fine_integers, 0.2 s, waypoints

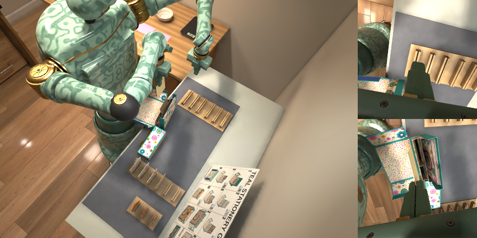R 307 74 1064, 15 -8 -99, 98 18 13, 0. L 389 283 996, -1 0 -100, 100 0 -1, 0. Base. Camera 667 -402 1875, -20 41 -89, 83 55 7
30669,7405,106445,19157,22774,459,0,38921,28280,99629,-22130,-22212,67,0,0,0,0

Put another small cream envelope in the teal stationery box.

30659,7376,106174,19149,22798,469,21,38921,28274,99631,-22130,-22214,68,0,-9,-4,1
